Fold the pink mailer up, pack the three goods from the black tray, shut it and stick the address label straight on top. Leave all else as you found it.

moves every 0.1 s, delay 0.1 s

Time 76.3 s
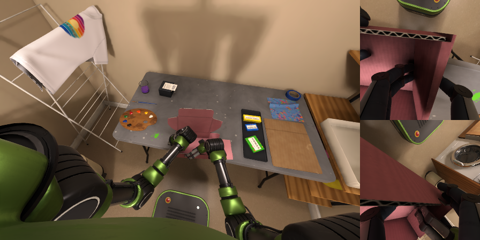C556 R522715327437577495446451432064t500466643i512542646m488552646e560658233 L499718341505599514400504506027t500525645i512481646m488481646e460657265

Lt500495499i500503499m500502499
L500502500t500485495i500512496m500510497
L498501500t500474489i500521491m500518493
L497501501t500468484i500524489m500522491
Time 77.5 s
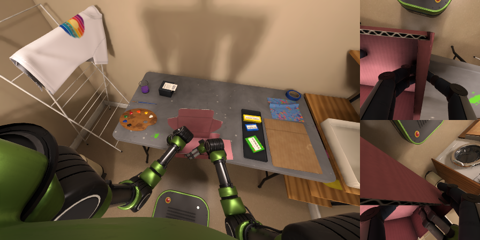C556 R522715327437577495446451432064t500466643i512542646m488552646e560658233 L496718341509599514401508507004t500514642i512493643m488493643e458657263

R498511496496505501500 L503498506500507500500
R497511496495507501500 L504498510500510500500
R497511496495508501500 L506498513500512499500
R497512495495509501500 L506498514500512499500
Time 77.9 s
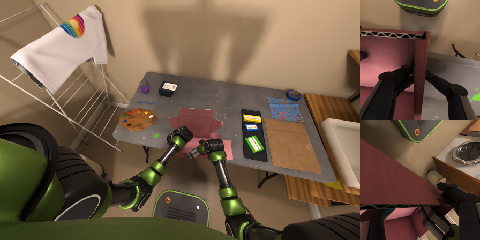C556 R522715327437577498443451434064t500465643i512542646m488551646e560658232 L497718343510599513401508514003t500514642i512493643m488494643e458657264

R497512494495508501500 L506498513500511499500i500518491m500512495
R497512494495506501500 L505498509500508500500
hold
hold
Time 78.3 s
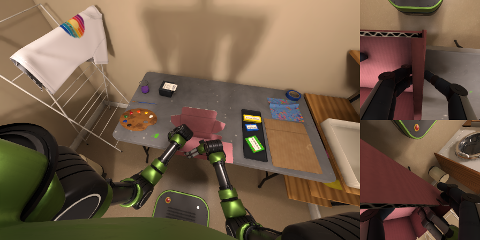C556 R521715328437577503438451438065t500464643i512542646m488549646e560658231 L498718346511599511403508525003t500514642i512493643m488494643e459657265

hold
R498512493495503501500 L503498505501503499500
R497512493495505501500 L504498507501505499500t500473485i500519490m500511496
R496512493495507502500 L505498508501507499500
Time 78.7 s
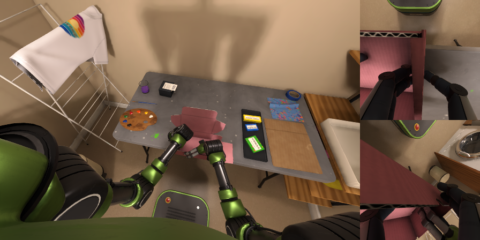C556 R521715328437578504437452439065t500464643i512542646m488549646e560658231 L498718346511599511404508526003t500514642i512493643m488494643e459657265

R496512494495507502500 L505498508501507500500
L505498507
hold
L503498503500502499500
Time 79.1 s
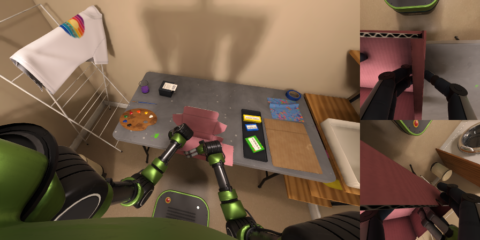C556 R521715328437577508433452443065t500463643i512542646m488548646e560658230 L499718348512599510406508532003t500514643i512493643m488494644e460657266

hold
Lt500473484i500519489m500510496
hold
L502498502501499500500t500485493i500510495m500505498
L501499501501495501500t500500501i500501500m500501500
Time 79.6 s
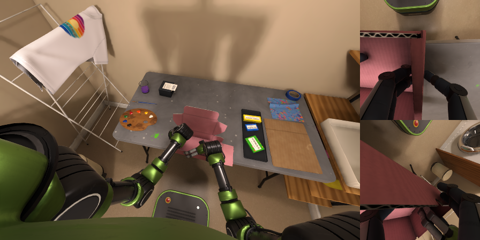C556 R521715328437577508433452443065t500463643i512542646m488548646e560658230 L499718348512599510406508533004t500514643i512493643m488494644e460657266

L501499500501493501500t500501500i500499500m500499500
Lt500502500i500497500m500498500
L500499500t500503499i500496500m500496500
L499498500t500508500i500489501m500486501
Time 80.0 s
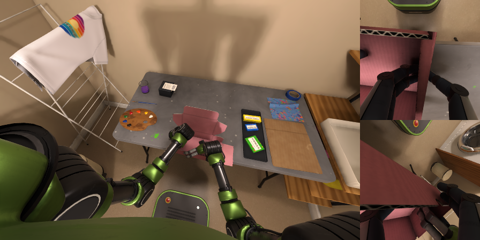C556 R521715328437577508433452443065t500463643i512542646m488548646e560658230 L499718348511599512404507527009t500517644i512491643m488492644e460657267

L499495500t500511501i500488502m500485501
L499493500t500508502i500489503m500488502
L500492500t500502501i500493502m500493501
Lt500499501i500496501m500497501
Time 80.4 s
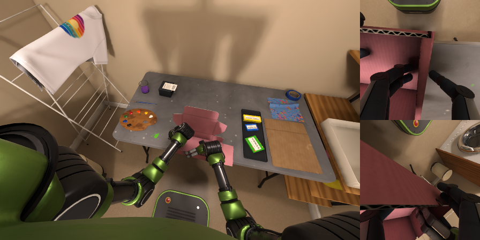C556 R521715328437577508433452443065t500463643i512542646m488548646e560658230 L499716348511599512404507526032t500527645i512479646m488478646e460657267

hold
Li500498500
Lm500499500
Lt500501500
L499497500
L499485500502500500500
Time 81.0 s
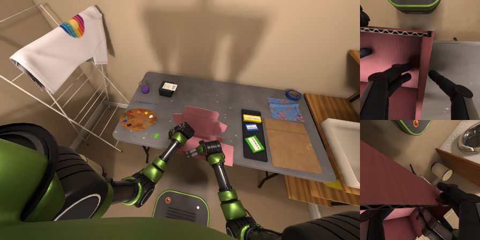C556 R521715328437577508433452443065t500463643i512542646m488548646e560658230 L499715348511599512404507527034t500526645i512475646m488475646e460657267

L499470499504499499500
L500459499507499498500
L500456499507500498500
L500462499506500499500
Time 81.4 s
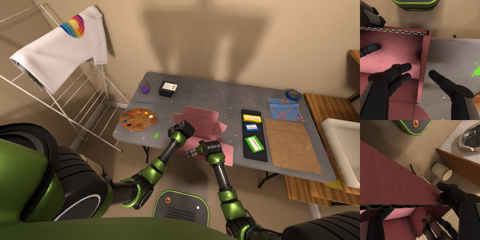C556 R521715328437577508433452443065t500463643i512542646m488548646e560658230 L499705348512598517404507526035t500527645i512475646m488475646e459657265

L499472499504500499500
L500484499
hold
L500498500
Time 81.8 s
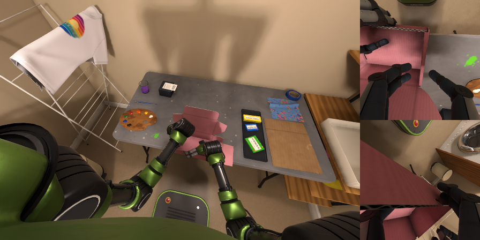C556 R521715328437577508433452443065t500463643i512542646m488548646e560658230 L499696348513597522404507527035t500527645i512475646m488475646e458657263

hold
hold
L494502501501500499500t500492500i500508500m500508500
L489503502501501498500t500488500i500511500m500511500
L489505502t500488500i500511500m500511500
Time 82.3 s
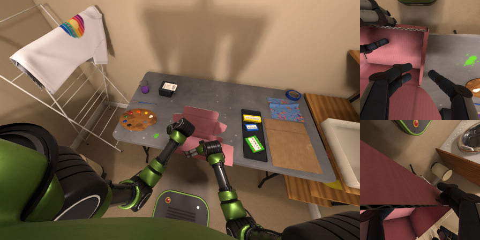C556 R521715328437577508433452443065t500463643i512542646m488548646e560658230 L498696348513597522404507527028t500523645i512478646m488478646e458657263

L493505502t500496499i500503500m500503500
L497506501t500487494i500511496m500511496
L499506500t500497499i500502499m500502499
L500506500t500487494i500510496m500510496
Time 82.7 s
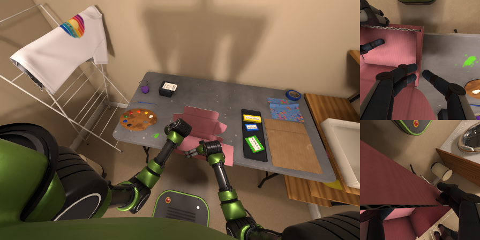C556 R521715328437577508433452443065t500463643i512542646m488548646e560658230 L496698349515596522404508528010t500513644i512486646m488486646e457658262

L500507500t500481490i500515493m500515493
L500508500t500502501i500499501m500499501
L500510500t500497500i500503500m500503500
L500510500t500510506i500493504m500493504
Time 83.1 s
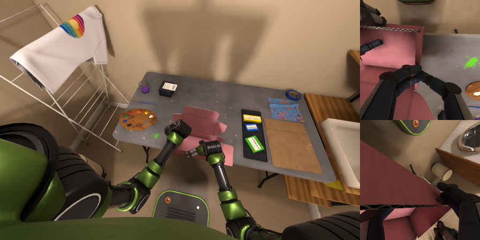C556 R521715328437577508433452443065t500463643i512542646m488548646e560658230 L496701349515596522404508528000t500504640i512494643m488494643e456658261

L500510500t500509505i500493504
R498513493 L499511499i500490505
L499513500i500488506
L499513500500500500500i500487507
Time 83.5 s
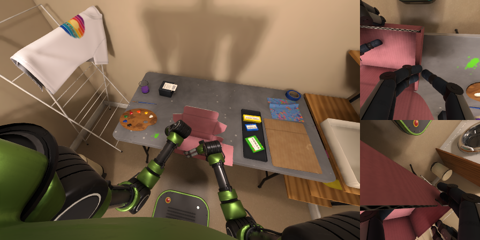C556 R521715329437577508433452443066t500463643i512542646m488548647e560658230 L496701349515596523404509528002t500512645i512496642m488491645e456658262

Li500485508m500496502
Li500483509m500495502
Li500482510
Li500480510m500494503
Li500478511m500494503
L500514499i500477511m500494503
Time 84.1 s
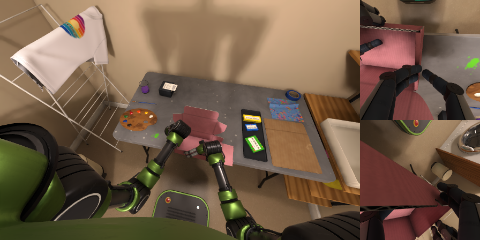C556 R521715329437577508433452443066t500462643i512542646m488548647e560658231 L496701350516596523404509527003t500513646i512495642m488490646e456658262

L500516499i500475511
Li500473510m500494502
Li500472510
Li500471510m500494502
Li500470510
Li500469510m500494502
Li500468510
Li500467510m500494502
R498513494494501502500 Li500466510
Li500465510m500494502
L501516500i500464509
L501508499
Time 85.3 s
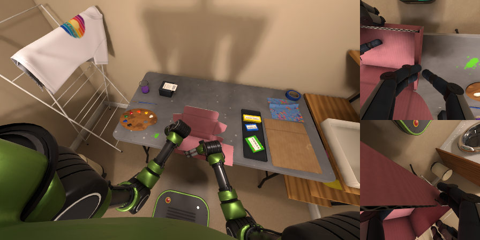C556 R521715329437577508433452443066t500462643i512542646m488547647e560658231 L496701350516596523404509527005t500513646i512494644m488488647e456658262

L501499499i500463509
L502490499m500495501
L503484499i500464508m500500499
R498513493 L504486499i500466505m500504499
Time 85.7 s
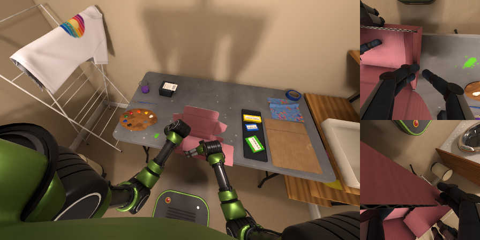C556 R521715328437578508433452444066t500463643i512542646m488548646e560658230 L496699349515596522404509528010t500513646i512489647m488483648e457658261

Li500500499m500504499
Li500522495m500503499
Li500526495
Li500518496
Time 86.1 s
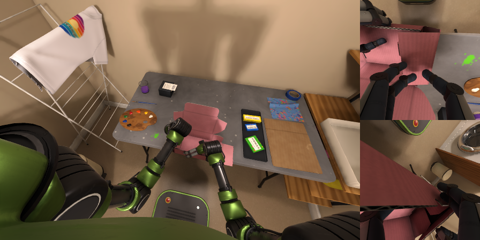C556 R520715328437577508433451444065t500463643i512542646m488548647e560658230 L496696349515596523404508528018t500513646i512470651m488487647e456657262

Li500509497m500501500
hold
hold
hold
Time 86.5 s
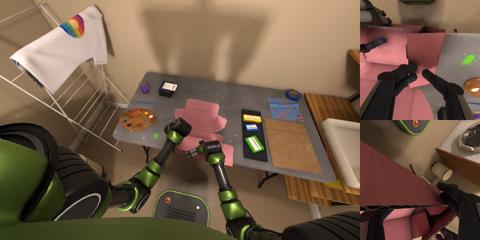C556 R521715328437577508433451444065t500463643i512542646m488548647e560658230 L496696349515596523404509528008t500513646i512488647m488488647e457657262

L499501500
hold
hold
L493499507499509493500t500508500i500491500m500492500
L486499515498519485500t500517500i500480500m500483500
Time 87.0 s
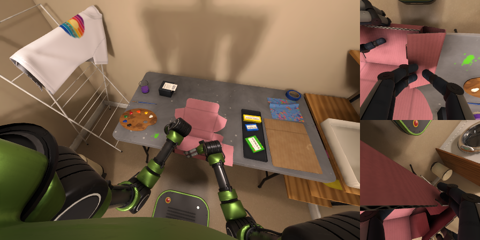C556 R521715328437577508433451444065t500463643i512542646m488548647e560658230 L496696349515596522404509528008t500513646i512488646m488488647e456658262

L481501521497526479500t500524500i500474500m500476500
L480505523497528477500t500521500i500479500m500479500
L480509523499529477500i500488500
L481512525500529477500
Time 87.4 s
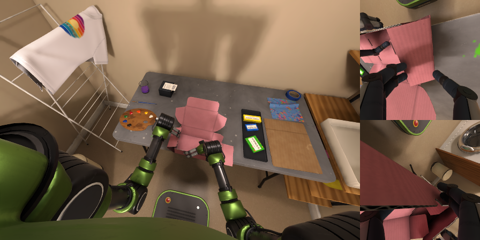C556 R521715328437577508433451444065t500463643i512542646m488548647e560658230 L492696354539591512418528549052t500535646i512465647m488467647e454658260

L481515526502528476500m500497500
L481517527503527476500
L481519527505526475500
L483521527507526475500
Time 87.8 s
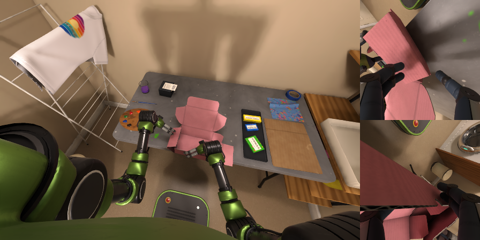C556 R521715328437577508433451444065t500463643i512542646m488548647e560658230 L485702363566575493454548575063t500541646i512461647m488461647e452657267

L489527526508526476500
L497531522509524477500
L507526514505516484500
L515515504499507491500
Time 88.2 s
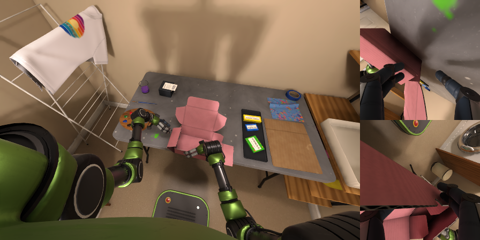C556 R521715328437577508433451444065t500463643i512542646m488548646e560658229 L482710372580555476493549587063t500541646i512461647m488461647e449653284

L522502498492505497500
L527494496488507499500
L531492496487509498500m500502500
L532491496488508497500m500503500
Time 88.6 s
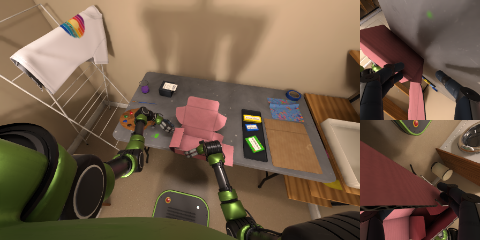C556 R521715328437578508433452444065t500463643i512542646m488548646e560658230 L489711372581547465503557582065t500541646i512460647m488458647e449649294

L529491495490507496500
L526492494492506496500m500503500
L522494494493508496500m500501500
L519497495494510497500
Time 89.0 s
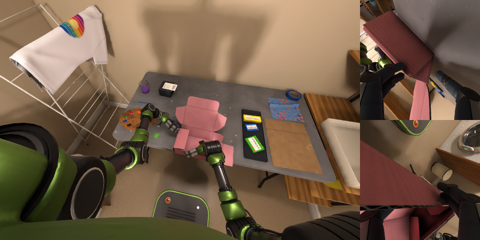C556 R521715328437577508433451444065t500463643i512542646m488548646e560658229 L498708370580539454511565575063t500541646i512461646m488461647e451645301

L513498497496509498500
Lm500499500
hold
hold
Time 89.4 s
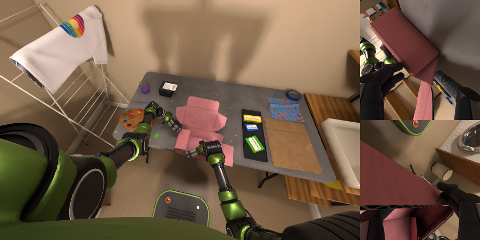C556 R521715328437578508433451444065t500463643i512542646m488548646e560658229 L502707369575534444521568570064t500541646i512459646m488461647e454640309

Li500502501
hold
L501501498497499501500t500492500i500508501m500508500
L501501497491499501500t500488500i500512500m500512500
L501501495489498500500t500500499i500512500m500512500
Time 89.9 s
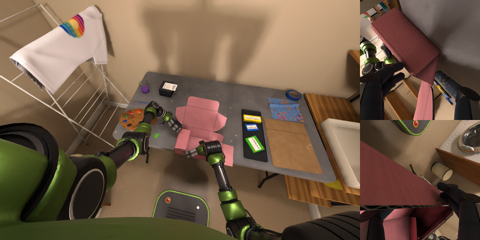C556 R521715328437578508433452444065t500463643i512542646m488548646e560658229 L502707369575533443521570568060t500539646i512460647m488464647e454639310

L500500495493497498500i500512500m500505500
L500499494498496496500t500501500i500503500
L499498494501495494500t500490499i500503499m500503499
L499498493500495494500
